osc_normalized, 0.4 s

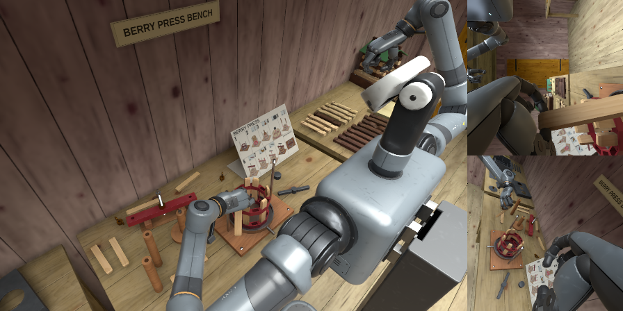R 305 -441 643, 1 0 -100, 62 78 0, 16, tips 17 24 107, 26 69 109, 6 44 75, -13 41 67. L 406 101 313, 57 -55 -61, 56 80 -20, 10, tips 16 -27 108, 25 -63 109, 6 -45 64, -13 -42 57. Base. Camera -62 521 1057, 57 -49 -66, -66 -75 -1

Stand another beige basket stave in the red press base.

[0.000, 0.000, 0.000, 0.000, 0.000, 0.000, 0.67, 0.000, 0.000, 0.000, 0.000, 0.000, 0.000, 0.000, 0.000, 0.000, 0.000, 0.000, 0.000, 0.087, -0.488, 0.155, -0.245, -0.332, 0.273, 1.00, 0.000, 0.000, 0.000, 0.000, 0.000, 0.000, 0.000, 0.000, 0.000, 0.000, 0.000, 0.000, 0.000, 0.000, 0.000]
